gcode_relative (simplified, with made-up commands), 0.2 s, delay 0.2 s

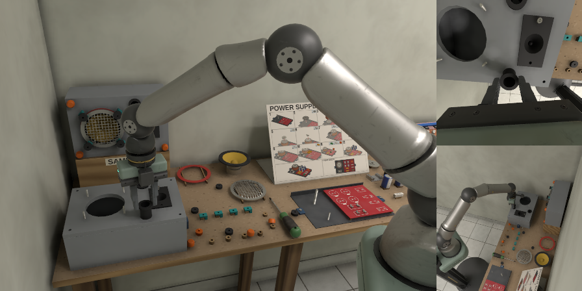R 662 10 165, 0 0 -100, -73 -69 0, 36. Base. Camera 295 597 670, 26 -85 -45, -95 -31 4

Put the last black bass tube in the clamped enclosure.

G91 G1 X0.0 Y0.0 Z-11.4 A0.0 B0.0 C0.0 S0.0
